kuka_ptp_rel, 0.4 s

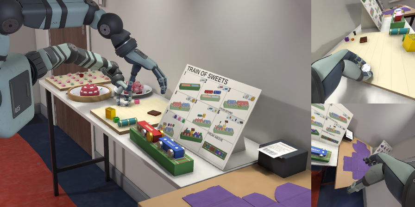R joints 152 11 48 87 55 -26 -15, 550 -89 328, 0 0 -100, 100 0 0, 81, tips 13 -10 103, 18 89 104, 3 90 105, -11 90 102. L joints 114 85 18 41 -2 -80 -66, 331 618 28, -8 -57 -82, -99 13 1, 15, tips 13 -20 105, 13 -59 105, 5 -36 62, -8 -34 55. Torso joints 624. Base. Camera 729 -1238 685, -12 94 -33, 99 13 1

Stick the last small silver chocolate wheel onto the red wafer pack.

R: PTP_REL {A1 -0.03, A2 -0.08, A3 -0.01, A4 -0.11, A5 0.01, A6 -0.05, A7 -0.02}
L: PTP_REL {A1 0.85, A2 0.01, A3 -0.86, A4 0.13, A5 -0.10, A6 0.06, A7 0.13}
L: GRIP(0.0)
L: SET_thumb({thumb_x 0.7, thumb_y -6.2, thumb_z -1.6})
L: SET_index({index_x 1.1, index_y 4.7, index_z -1.5})
L: SET_middle({middle_x 0.0, middle_y 0.1, middle_z -2.8})
L: SET_ring({ring_x 0.0, ring_y 0.0, ring_z -2.1})
